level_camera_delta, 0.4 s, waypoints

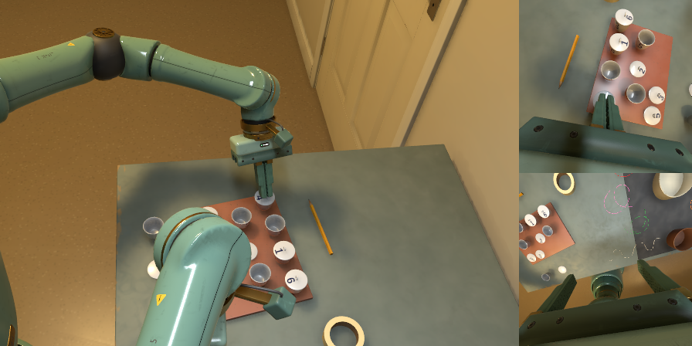R -19 670 261, 0 100 0, 8 0 -100, 110. L 80 888 653, 16 86 -47, -94 0 -33, 2. Camera 951, 6 79 62, 100 -8 0

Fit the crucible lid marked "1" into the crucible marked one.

R500500500 L500501500500499500520
